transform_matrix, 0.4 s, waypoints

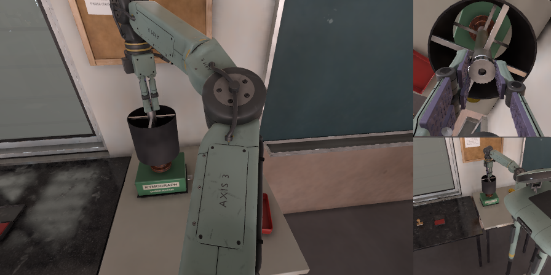R 812 -21 349, 0 0 -100, 98 22 0, 29. Base. Camera 239 -26 615, 77 -24 -59, -30 -95 0
matrix: -0.218 0.976 -0.003 0.812 0.976 0.218 -0.004 -0.021 -0.003 -0.004 -1.000 0.349; gripper: 0.029
base: 0.000 0.000 0.000

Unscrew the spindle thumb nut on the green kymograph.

matrix: -0.898 0.441 0.000 0.812 0.441 0.898 -0.005 -0.021 -0.002 -0.004 -1.000 0.350; gripper: 0.020
